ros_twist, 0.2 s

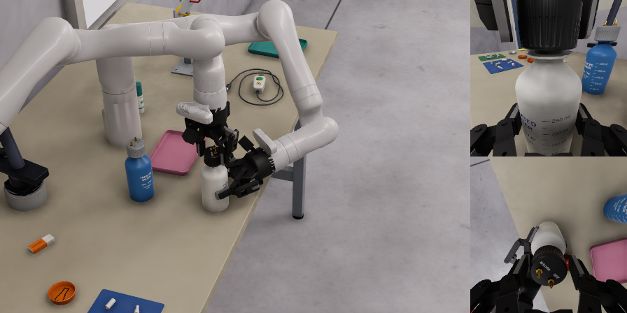R 429 212 164, 0 0 -100, -100 5 0, 58. L 431 215 61, -50 -86 -14, -87 50 0, 63. Camera 1249 -1003 1284, -42 67 -61, 86 51 -3

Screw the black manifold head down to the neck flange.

right_twist: {linear: {x: 0.002, y: 0.000, z: -0.004}, angular: {x: 0.00, y: 0.00, z: 1.22}}
right_gripper: {position: 0.058}
left_twist: {linear: {x: 0.000, y: 0.000, z: 0.000}, angular: {x: 0.00, y: 0.00, z: 0.00}}
left_gripper: {position: 0.054}
